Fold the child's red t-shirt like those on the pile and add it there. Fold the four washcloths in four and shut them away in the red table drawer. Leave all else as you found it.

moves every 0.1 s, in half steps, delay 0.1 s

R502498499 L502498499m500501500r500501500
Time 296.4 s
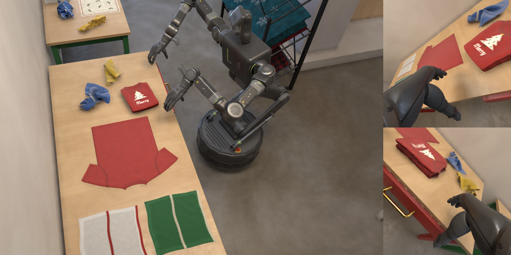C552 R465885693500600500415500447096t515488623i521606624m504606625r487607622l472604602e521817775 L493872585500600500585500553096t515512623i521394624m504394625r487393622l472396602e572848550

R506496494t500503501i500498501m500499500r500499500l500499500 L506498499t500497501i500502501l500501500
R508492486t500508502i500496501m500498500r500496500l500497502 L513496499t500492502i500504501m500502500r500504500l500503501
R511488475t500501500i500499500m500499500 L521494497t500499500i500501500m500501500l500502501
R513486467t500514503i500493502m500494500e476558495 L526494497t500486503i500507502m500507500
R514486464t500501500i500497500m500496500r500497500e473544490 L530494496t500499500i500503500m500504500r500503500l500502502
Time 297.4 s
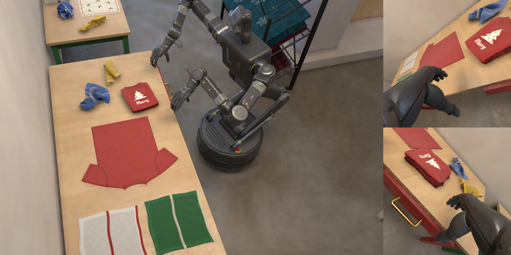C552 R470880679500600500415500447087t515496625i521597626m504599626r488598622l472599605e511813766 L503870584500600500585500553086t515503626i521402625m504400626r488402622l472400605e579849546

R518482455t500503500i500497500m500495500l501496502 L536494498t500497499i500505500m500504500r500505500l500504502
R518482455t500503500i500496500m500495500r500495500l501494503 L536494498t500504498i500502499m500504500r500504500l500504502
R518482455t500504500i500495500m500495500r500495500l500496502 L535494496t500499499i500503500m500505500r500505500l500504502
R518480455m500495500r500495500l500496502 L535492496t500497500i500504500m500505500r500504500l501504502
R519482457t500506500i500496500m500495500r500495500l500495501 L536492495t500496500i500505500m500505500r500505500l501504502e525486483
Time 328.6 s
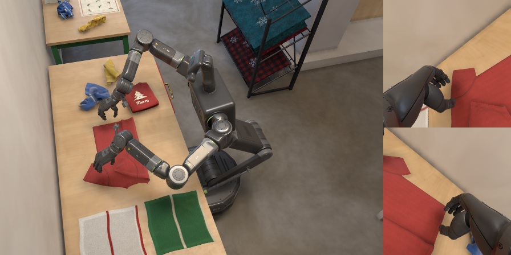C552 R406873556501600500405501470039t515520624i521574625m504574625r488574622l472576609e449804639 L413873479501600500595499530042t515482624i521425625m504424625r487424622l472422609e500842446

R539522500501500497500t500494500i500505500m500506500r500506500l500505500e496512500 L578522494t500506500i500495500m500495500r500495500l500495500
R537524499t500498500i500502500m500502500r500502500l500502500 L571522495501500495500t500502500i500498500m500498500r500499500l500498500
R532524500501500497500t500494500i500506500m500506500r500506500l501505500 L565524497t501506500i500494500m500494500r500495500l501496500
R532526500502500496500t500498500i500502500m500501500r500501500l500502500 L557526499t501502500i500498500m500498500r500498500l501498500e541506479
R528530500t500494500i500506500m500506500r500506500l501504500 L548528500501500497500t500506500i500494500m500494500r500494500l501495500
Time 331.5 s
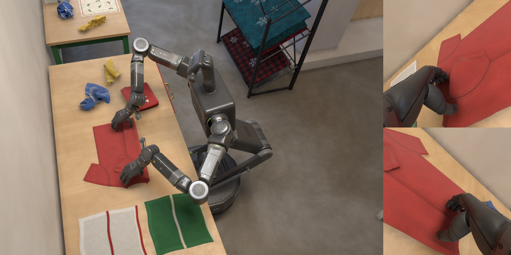C552 R422897556505600502405505470069t515505624i521589625m504590625r488589622l472591609e444814636 L443897478505600501595495530075t515498625i521409625m504407625r487408622l473408608e525852433

R506498503t500497500
R506498503t500496500i500504500m500506499r500504500l500504499 L506498503t501505500i499495500m500492499r500494500l499495498
R506498503t500497500m500502500r500503500 L506498503m500494500r500497500
R506498503t500496500i500504500m500502501r500504500l500504498 L509498504t500505500i500495500m500492500r500495500l500496498
R506498503t500497500m500500501 L509498504i500497500m500495500
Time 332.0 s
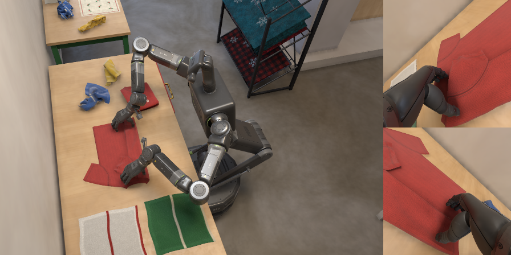C552 R423897557505600502405505470081t515500624i521594625m504597624r487594622l472595607e444814636 L445897478505600501595495530090t515504625i521402625m504397624r487402622l472401605e526852433

R506498503t500496500i500505500m500502501r500504500l500503499 L508498502t500505499i500495499m500494500r500494500l500496498
R506498503 L506498503
R505498501t500497500i500503500m500503500r500503500l500502499 L506498503t500504499i500497499m500496500r500496499l500497499
R505500501
L504498502i500499500m500499501
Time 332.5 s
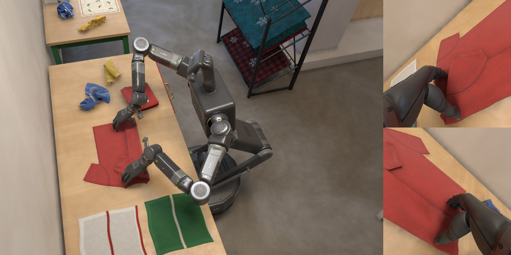C552 R424897557505600501405505470091t515494624i521600625m504600625r487600622l473598606e444814636 L446897479505600501595495530096t515511623i521396624m504390625r487394621l472397603e526852432

Lm500501501
Lm500502500
Lm500503500
Lm500504500
hold
Lm500503500
Rm500499500 Lm500503501
R501496502498500501500t500501500i500498500m500498500r500499500l499502499 L501496502t500498501i500501501m500504501r500502500l499500500
R498482501499500503500t500508501i499496501r500495500l500499501 L500484500499500503500t500494502i500506502m500503501r500507500l500504502
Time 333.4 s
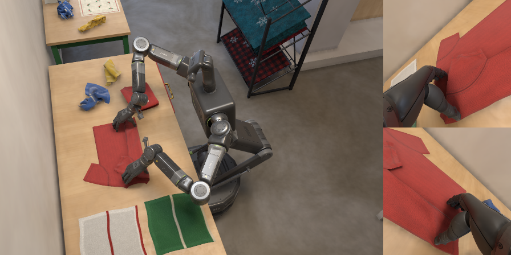C552 R424897557504600502405505470091t515494624i521600625m504600625r487600622l473597606e444814636 L446897479505600501595495530096t515511623i521395624m504394625r487394621l472398603e527852432

R498464501499500503500t501519502i499491501m500495500 L500470500t500486504i500510503m500504501
R496440500499500505500t501532500i499484501m500491500r500496500l500498501 L497450499499500505500t501472504i500516503m500508501r500506500l500503501
R492428502499500505500t502533498i500483501m500490500r500497500l500498501e516468516 L494442501499500505500t501471502i500516502m500509500
R490430503499500505500t500487498i501505499m500499500r500499500l500501500e517470520 L488446503499500505500t500509498i500493498m500499499l499498499
R488440503t499485499i501501499m500494500r500491500l500492502e514478515 L483456503498500504500t500517497i500491497m500501499r500503500l499499500e481480504
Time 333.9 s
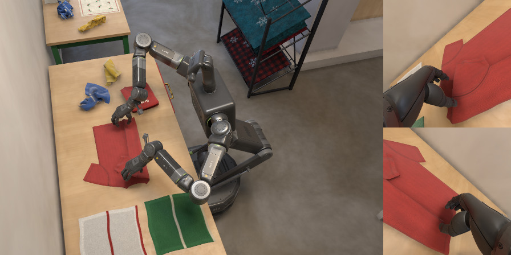C552 R423885557501600500405501470044t516527625i521582627m504590625r487594622l473595607e447808639 L445887479501600501595499530058t516482628i521414628m504404626r487402621l473406607e526850432

R486446504t499480499i500505498m500498500r500495500l500496502 L478464501t500517497i500492497m500503499r500503500
R485446502t500498499i500503499r500499500l500499501 L475468501t500502498i500503499m500504500r500506500l500502501
R486450504i500500499m500497500r500498500l499500500 L470470501t500500499i500504500m500505500
R485450502t500504500i500497500m500499500r500494500l500495500 L463470501t500497499i500505500m500505500r500506500l500504502
R483452503t501516499i500489500m500495500r500493500 L458472499t500496500i500504500m500505500l500504501
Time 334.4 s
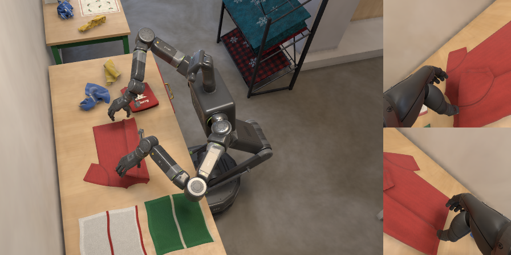C552 R419873558500600500405500470064t515508624i521588625m504587625r487588622l472589609e450803641 L439879479500600500595500530078t515500625i521407626m504407625r487409621l473407608e521846433

R483454503t500504500i500496500m500496500r500498500 L453474499t500495500i500504500m500505500r500506500l500504501
R483456503t500503500i500495500m500495500r500495500l500496500e506494510 L449476500t500495500i500505500m500505500l500504501
R481460504t499501500i500495500m500495500r500495500l500496500 L444478500t500493500m500505500r500506500l500506500
R480464505m500495500l500496500 L438480501t500495500i500504500m500505500
R481466504t500503500i500495500m500495500r500495500l500496500 L433480500t500494500i500505500m500505500r500505500l500504500
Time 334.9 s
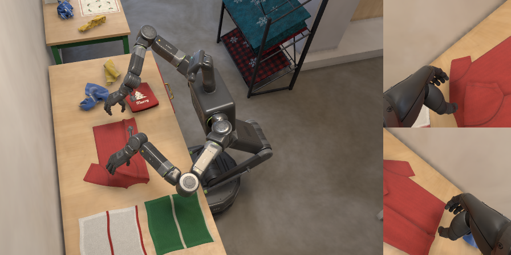C552 R414862558500600500405500470046t515517624i521577625m504579625r488579622l473580609e453799643 L424874478500600500595500530061t515491624i521414625m504416625r487417621l473417609e509844439

R481470504t500503500i500495500m500495500r500495500l500496500 L428484500i500505500m500505500r500505500l500504500
R479476503t500503500i500495500m500495500r500494500l500496500 L426486499t500494500i500507500m500505500r500505500l500505500e449486536
R477480504t500504500i500495500m500495500r500494500l500496500 L419490501m500505500r500505500e446484543
R477484504t500504500i500495500m500495500r500494500l500496500 L418492499t500496500i500505500m500505500r500505500l500505500
R481488504t500504500i500495500m500495500r500495500l500496500 L430494499t500496500i500505500m500505500
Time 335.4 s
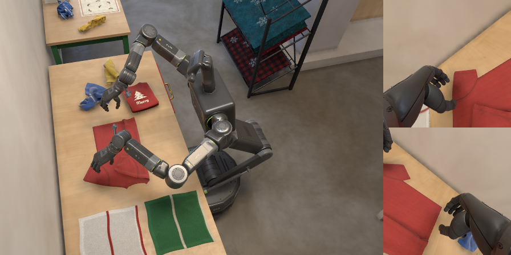C552 R408856559500600500405500470034t515522624i521570625m504571625r488570622l473574609e453798643 L405871478501600500595499530046t515485624i521423626m504423625r487425621l472423609e496841449

R488494503t500504500i500496500m500495500l500496500 L449496500t500496500i500505500m500504500
R496498500t500504500l500496500 L472496500t500496500
Rt500508498i500496499m500498499 Lt500495499i500503499m500502499
R502498499t500501500i500499500m500499500 Lt500486498i500508499m500504499
Rt500506499i500497500m500498500 Lt500499500i500501500m500501500
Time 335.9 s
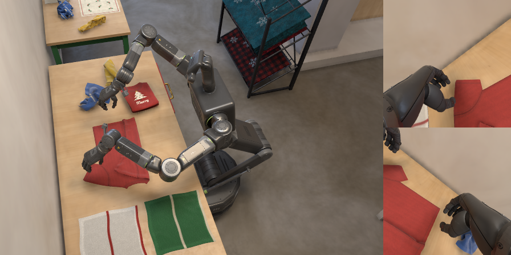C552 R406856559500600500405500470022t515529624i521565625m504566625r488567622l473569609e453798643 L397871478500600500595500530035t515479624i521429625m504428625r487427621l472425609e492840454

Rt501512497i500494498m500496499 Li500498501m500499501
R501498502t500498501i500502500m500501500
R502498503497502499500m500502500
R505496509495506496500 Li500499500
R508496514490510492500e509496516
